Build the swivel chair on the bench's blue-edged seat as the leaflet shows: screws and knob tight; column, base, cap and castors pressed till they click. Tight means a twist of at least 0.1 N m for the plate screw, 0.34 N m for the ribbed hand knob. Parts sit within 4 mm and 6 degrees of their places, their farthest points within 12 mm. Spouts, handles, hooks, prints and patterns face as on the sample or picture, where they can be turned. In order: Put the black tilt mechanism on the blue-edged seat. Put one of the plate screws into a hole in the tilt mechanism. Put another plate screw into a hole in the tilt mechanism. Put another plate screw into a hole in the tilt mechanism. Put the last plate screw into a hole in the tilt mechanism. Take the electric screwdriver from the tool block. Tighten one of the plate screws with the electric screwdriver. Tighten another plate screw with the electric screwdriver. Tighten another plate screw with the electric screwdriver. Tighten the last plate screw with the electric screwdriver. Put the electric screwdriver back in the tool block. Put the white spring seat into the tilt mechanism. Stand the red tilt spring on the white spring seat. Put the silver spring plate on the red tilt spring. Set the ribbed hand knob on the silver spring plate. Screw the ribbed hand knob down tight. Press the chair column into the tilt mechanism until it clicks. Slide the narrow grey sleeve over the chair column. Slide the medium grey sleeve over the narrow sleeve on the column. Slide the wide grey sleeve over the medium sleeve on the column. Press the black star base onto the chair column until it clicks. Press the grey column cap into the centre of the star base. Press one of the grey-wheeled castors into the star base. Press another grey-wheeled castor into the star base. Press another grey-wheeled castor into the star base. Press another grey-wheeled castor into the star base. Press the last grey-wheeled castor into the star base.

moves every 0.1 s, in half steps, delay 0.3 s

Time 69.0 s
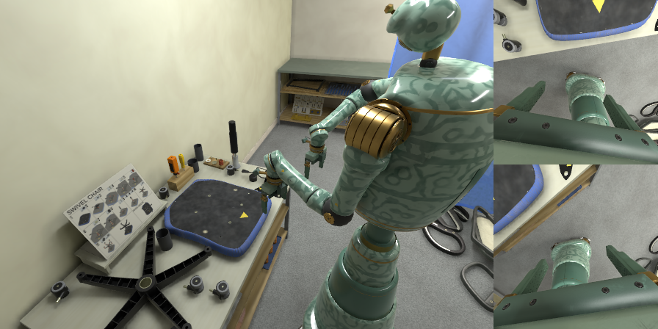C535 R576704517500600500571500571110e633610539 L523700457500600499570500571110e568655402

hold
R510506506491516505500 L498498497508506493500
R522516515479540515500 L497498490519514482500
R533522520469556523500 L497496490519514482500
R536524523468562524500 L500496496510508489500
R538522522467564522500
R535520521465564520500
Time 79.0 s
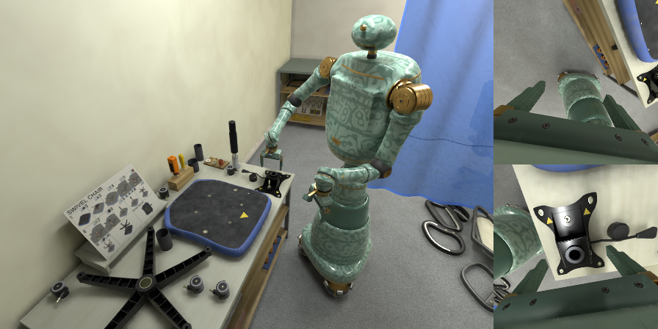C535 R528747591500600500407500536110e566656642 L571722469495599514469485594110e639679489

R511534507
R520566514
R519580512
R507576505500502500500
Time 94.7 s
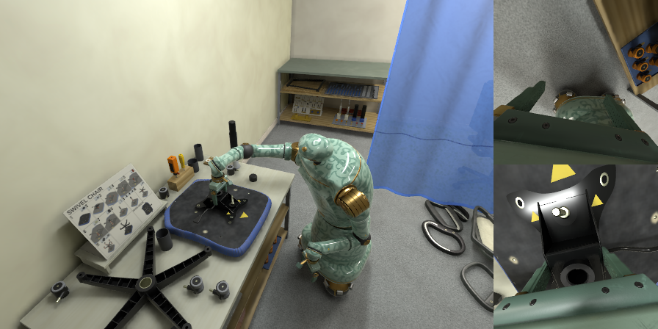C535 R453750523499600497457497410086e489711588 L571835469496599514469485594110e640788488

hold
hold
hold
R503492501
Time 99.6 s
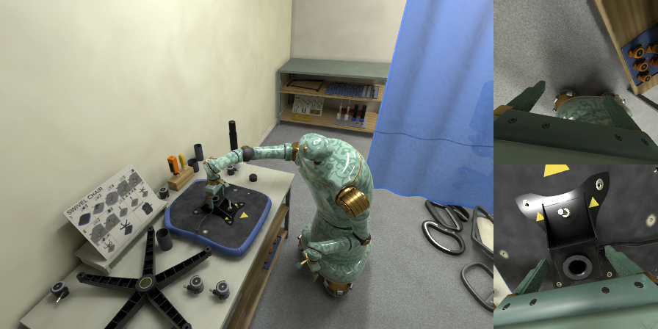C535 R450747521500600499461499408106e490711580 L571835469496599515469485594110e640788488

R485400565476452537460
R479406575475458540460
R472410586473470541460
R468414591469482542500
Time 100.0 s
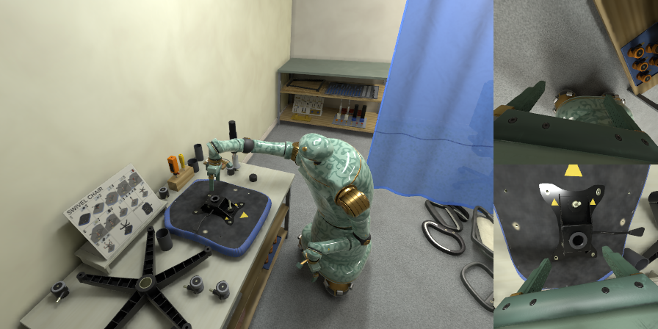C535 R448723528486598486487484402081e491702588 L571835469496599515469485594110e640788488

R466422596468496540500
R465426602467508535500
R466430604465518527500
R467432610462526522500
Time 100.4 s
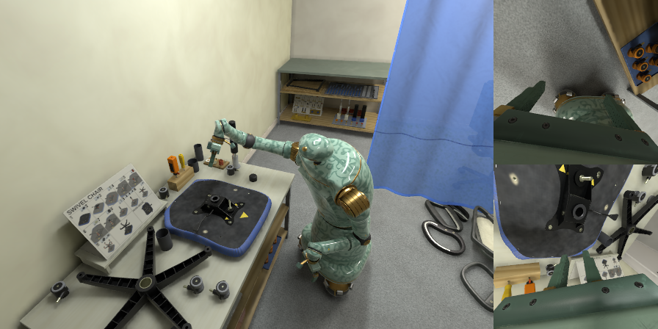C535 R442705546463584461514463408026e493707608 L571835469496599515469485594110e640788488

R471438612460532519500
R473444616459536513500
R476450621456538505500
R479456622454538501500
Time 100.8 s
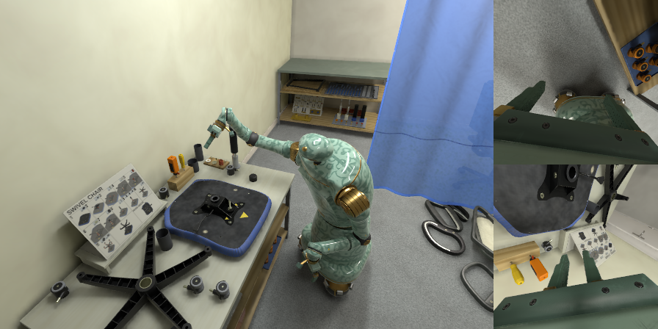C535 R434690569441563449510443419026e499712624 L571835469496599515469485594110e640788488

R481464625452540498500
R483474628449540493500
R483488628448538486500
R480502628447536485500
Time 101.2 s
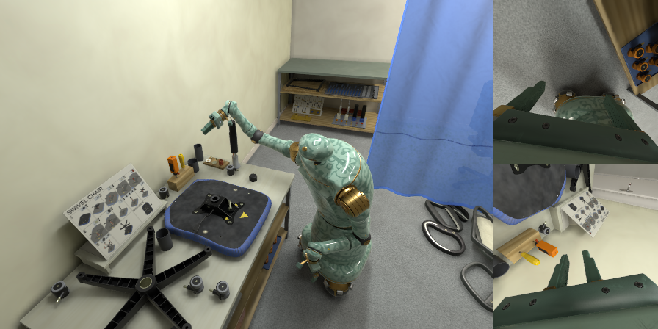C535 R428680595425543450492419441026e508715637 L571835469496599515469485594110e640788488

R476520625443536482500
R477538623442534481500
R480554616443534478500
R484568607444534475500
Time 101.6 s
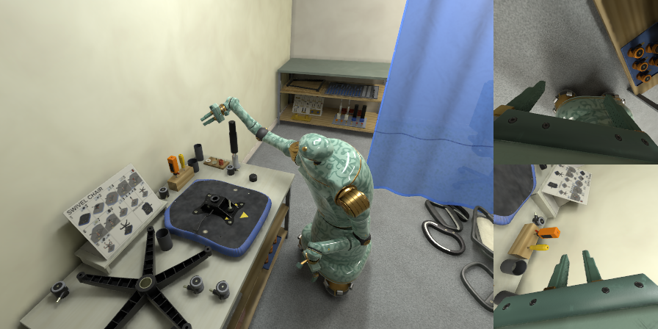C535 R424679622416534457472406482026e516715645 L571835469496599515469485594110e640788488

R487584596443534471500
R489596583447536469500
R492608570449538465500
R496618556450540462500
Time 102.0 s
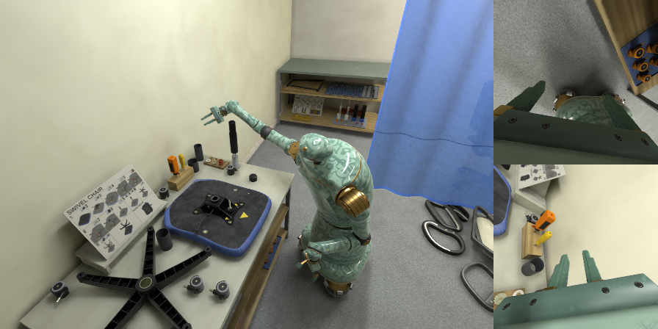C535 R419692646412532465457415530026e524716651 L571835469496599515469485594110e640788488

R502626543453542460500
R511630535455544459500
R523628528458544460500
R534628522459546462500
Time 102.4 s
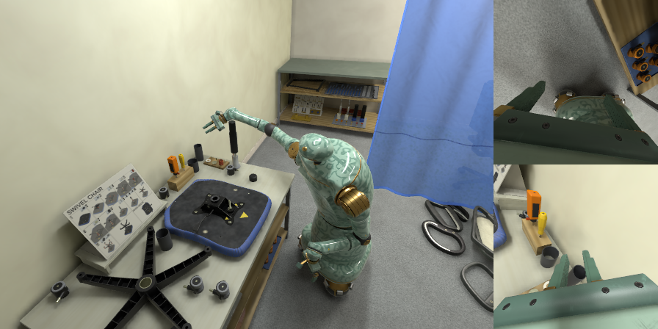C535 R417716660414544476453447571026e531713656 L571835469496599515469485594110e640788488

R545626518462548462500
R550614515465544467500
R536570509479528480500
R514524504493510492500
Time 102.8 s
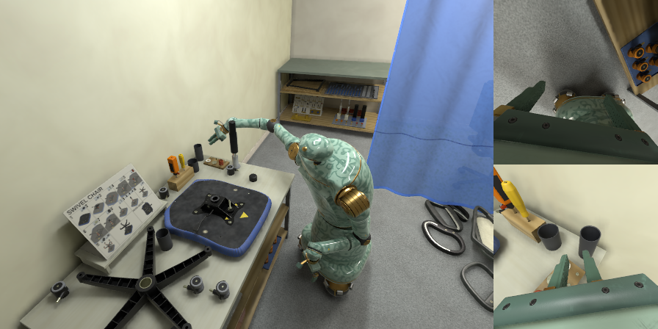C535 R423744666423563487472485595026e535707657 L571835469496599515469485594110e640788488

hold
hold
hold
hold
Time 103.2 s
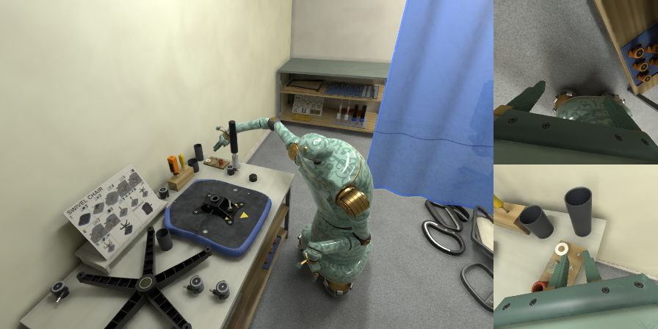C535 R428757668430570491488500599026e537703657 L571835469496599515469485594110e640788488

hold
R499498498
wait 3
R484532500
R468564500
R465572500
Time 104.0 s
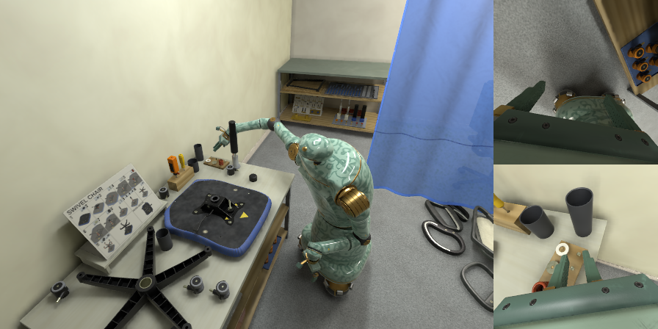C535 R428757667430571491488500599026e536704657 L571835469496599515469485594110e640788488

R474552499
R481534499
R486526499
R492514498
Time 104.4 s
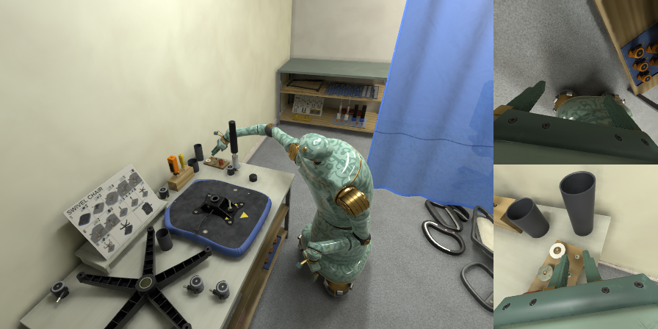C535 R423767667430571491487500599026e531717656 L571835469496599514469485594110e640788488

hold
hold
R501498502500500500497
hold
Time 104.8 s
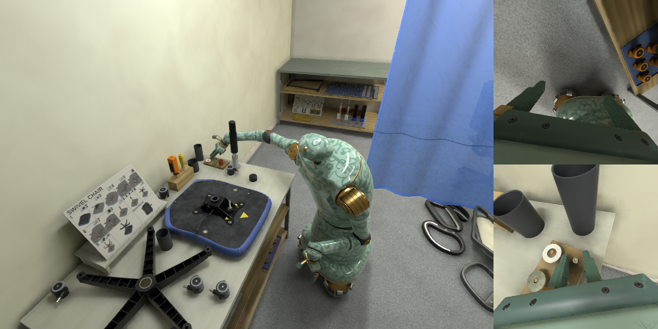C535 R420773667430571491487500599026e528725653 L571835469496599514469485594110e640788488

R500496500500500500497
R502496499
R502498499500500500497
hold
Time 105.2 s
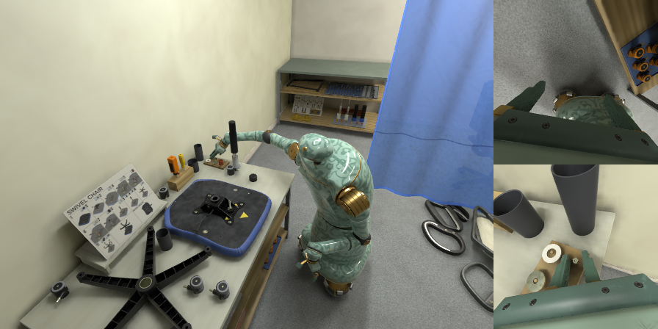C535 R420773667430571491488500599023e528726653 L571835469496599515469485594110e640788488

R500500500500500500497
hold
R500498500500500500497
hold
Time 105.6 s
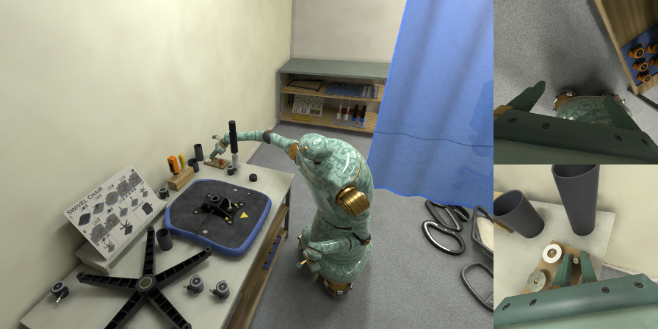C535 R420773667430571491488500599018e528725653 L571835469496599515469485594110e640788488

R503498501500500500497
hold
R502496499
R500484500
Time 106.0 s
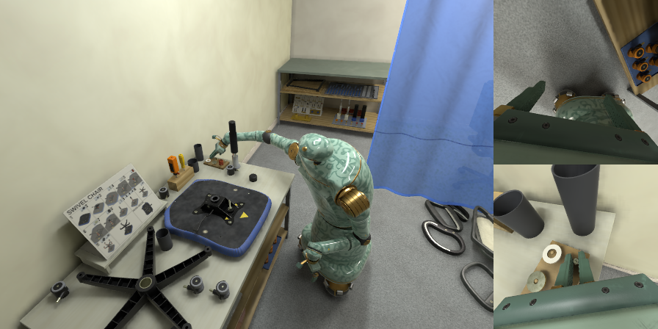C535 R419773667430571491488500599012e528726653 L571835469496599514469485594110e640788488

R500470500500500500497
R503454501
R503448501
R502462499
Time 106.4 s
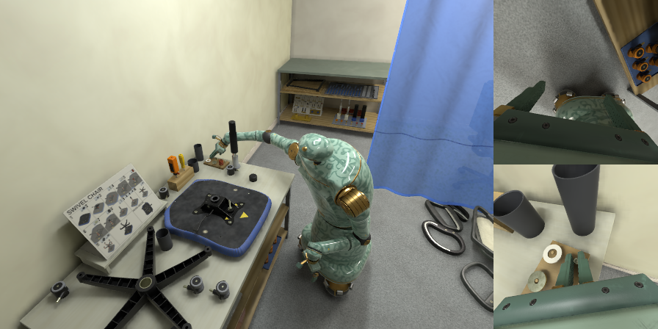C535 R420772667430571491488500599010e528725653 L571835469496599514469485594110e640788488

hold
R500498500
hold
R501490502501498502500
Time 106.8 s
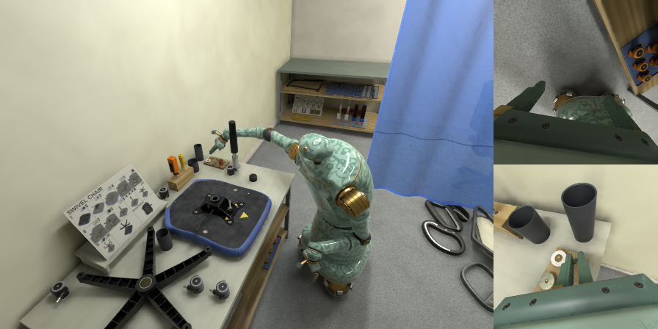C535 R420763667430571491488500599009e529721654 L571835469496599515469485594110e640788488

R495446503506488510500
R490398506512478521500
R491370505517474525500
R496368498517474525500
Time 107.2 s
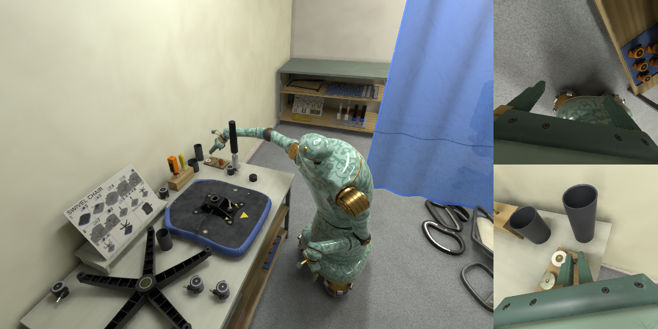C535 R420763667430571491487500599009e529721654 L571835469496599515469485594110e640788488

R499370491518476527500
R505372485521476527500
R511370480522476529500
R514374473522476529500
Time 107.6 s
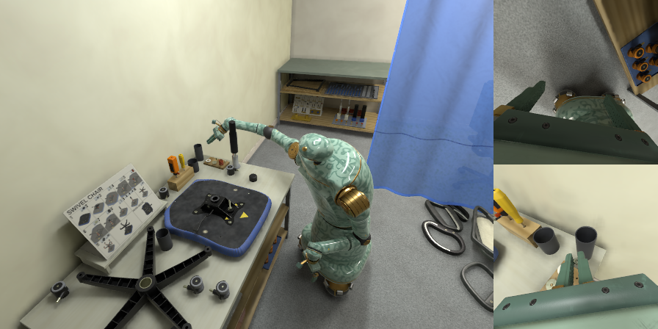C535 R418738667421560485471486595009e529717655 L571835469496599514469485594110e640788488

R519374466524476532500
R521380457526474533500e509486507
R526384445529470534500e503498501
R526394429532468535500e496504498
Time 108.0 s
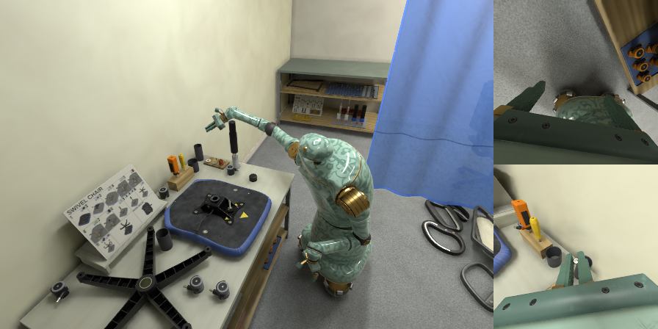C535 R420711663414545478460465585009e532712656 L571835469496599514469485594110e640788488

R529410411536466534500
R528432393537462532500
R526456383537460527500e479522492
R525478376535462521500e469522486
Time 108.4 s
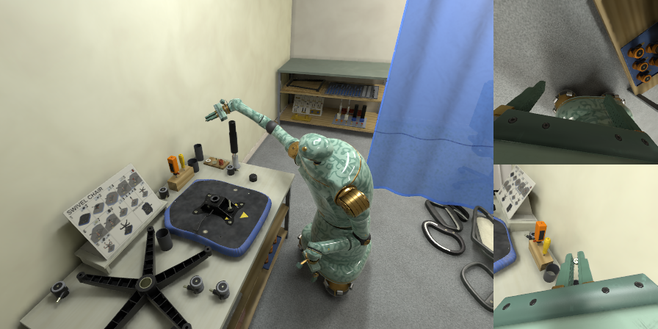C535 R425687652410529467456438565009e534710657 L571835469496599514469485594110e640788488

R525498372531464514500e463526480
R525514372527464507500
R529530376523466500500
R536540379519470493500
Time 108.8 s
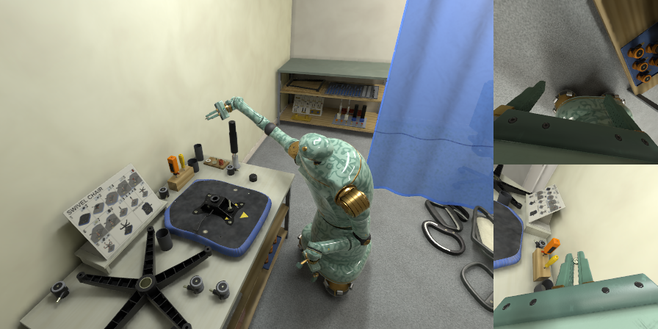C535 R431677628416523450458415532009e530713655 L571834469496599514469485594110e640788488

R539554384514474485500
R539562392510476478500
R542570397507478473500
R545576402505482469500
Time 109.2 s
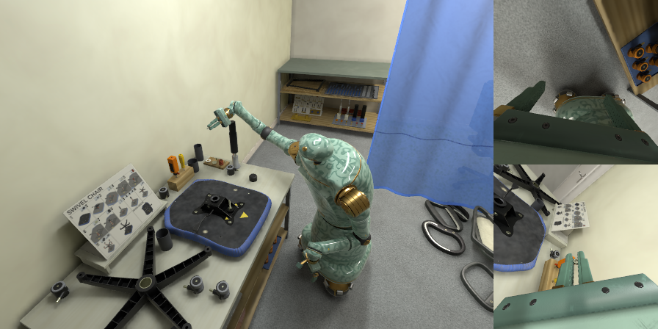C535 R437682601430532436455411506009e523717650 L571835469496599514469485594110e640788488

R548580407503484466500
R549582409504484463500
R548584412504486463500
R550584415504488463500
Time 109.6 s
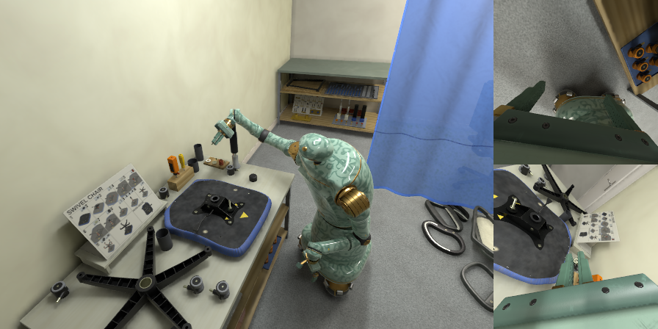C535 R446696579447547429440421492009e519720647 L571835469496599514469485594110e640788488

R554586418503490461500
R555584419505490460500
R556584421505492460500
R557584423505492460500
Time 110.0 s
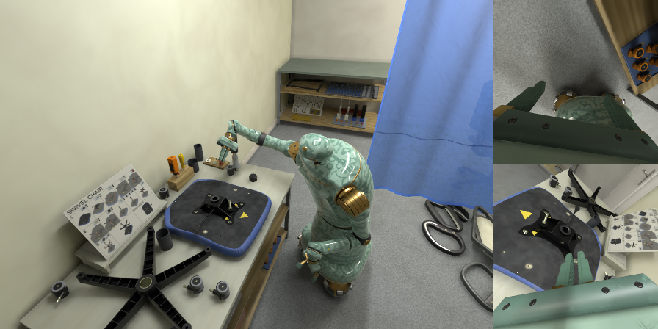C535 R456714560469560427422439484009e514724642 L571835469496599514469485594110e640788488

R560584425507492461500
R561582427507492461500
R561582427507494461500
R557576434507496464500
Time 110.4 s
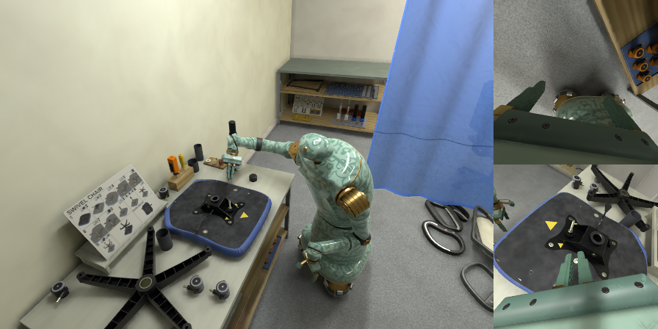C535 R468733543492569428409465477009e508730635 L571835469496599514469485594110e640788488

R538546459505498476500
R515514486
hold
hold
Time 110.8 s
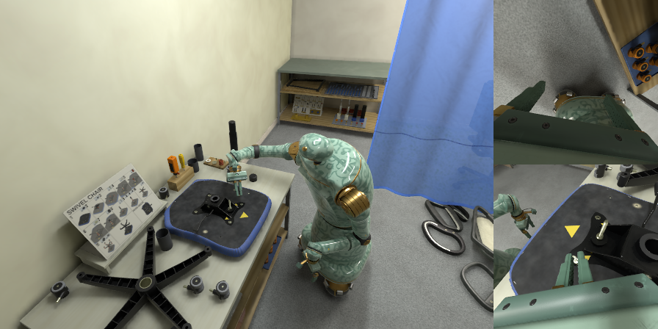C535 R481750527516572432404493471009e503738625 L571835469496599514469485594110e640788488

hold
hold
hold
R499498503
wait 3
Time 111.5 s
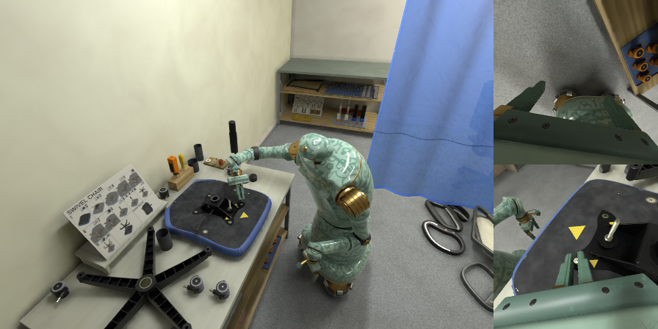C535 R483752526518571432404497471009e503739624 L571835469496599515469485594110e640788488

R502470499
R502442499
R502426499
R501432502
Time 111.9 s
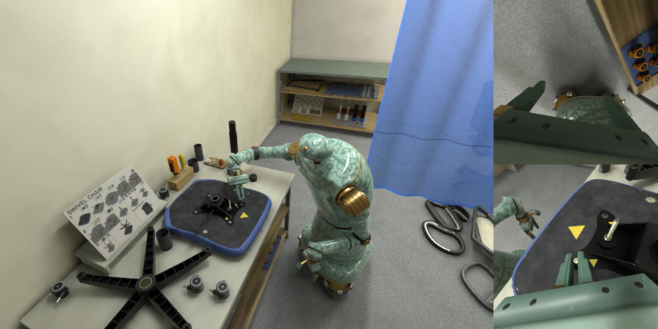C535 R483752526518572433404497471009e503739624 L571835469496599515469485594110e640788488

R501458502
hold
R502498499
hold
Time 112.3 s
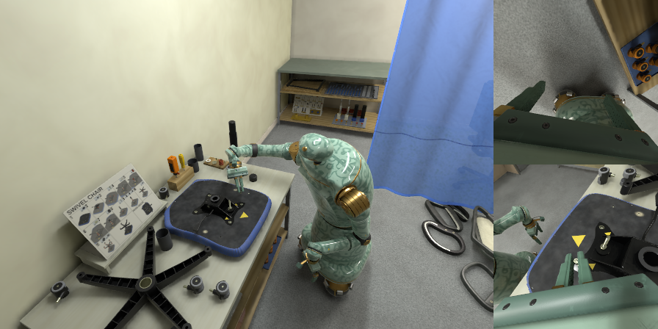C535 R483738526518572433404497471009e500732622 L571835469496599515469485594110e640788488

R500502500
R500526500500498500500
R500552500
R502566499
R501564497
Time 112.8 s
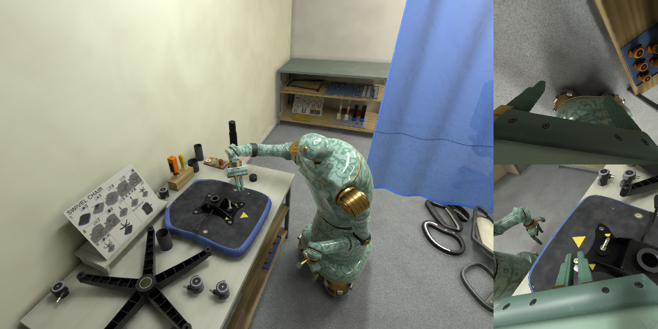C535 R483738526518572433404497471009e500731622 L571835469496599515469485594110e640788488

R500550496
R500536496
R501524497501502502500
R502518499
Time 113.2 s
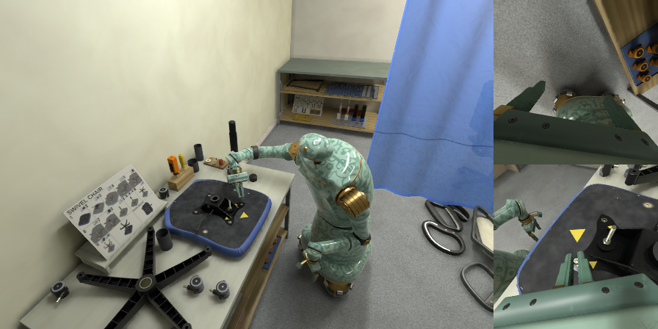C535 R483750525519571433405497470009e502738623 L571835469496599515469485594110e640788488

R500508500
R500502500
hold
hold
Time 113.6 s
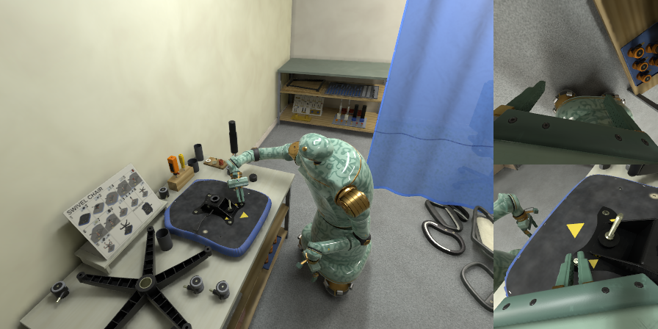C535 R483756525518572433404497471009e503741623 L571835469496599515469485594110e640788488

R502500499
R502504499
R503508501
R503508501
R501508502
